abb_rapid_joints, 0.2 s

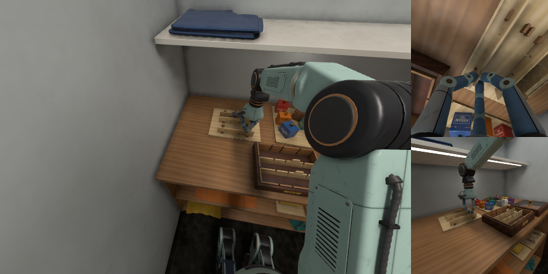R joints -10 27 78 -2 64 11, 549 91 63, 0 0 -100, 100 -2 0, 6, tips 0 -12 147, 8 5 147, -10 6 147. Torso joints 122. Base. Camera 64 222 565, 62 10 -78, 16 -99 0
MoveAbsJ [-9.5,27.0,77.6,-2.1,63.7,11.4], vmax, fine, tool0;
g_MoveTo 6.3;
Set_thumb [0.0,-12.4,147.1];
Set_index [7.6,5.3,147.1];
Set_middle [-10.2,6.0,147.0];
Set_torso [121.7];
Set_base [0.0,0.0,0.0];

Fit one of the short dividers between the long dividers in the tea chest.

MoveAbsJ [-9.6,25.5,77.6,-2.1,64.4,10.9], vmax, fine, tool0;
g_MoveTo 0.0;
Set_thumb [0.0,-1.8,142.2];
Set_index [-1.8,-1.2,140.1];
Set_middle [1.3,-1.0,140.0];
Set_base [-0.1,-0.2,0.0];
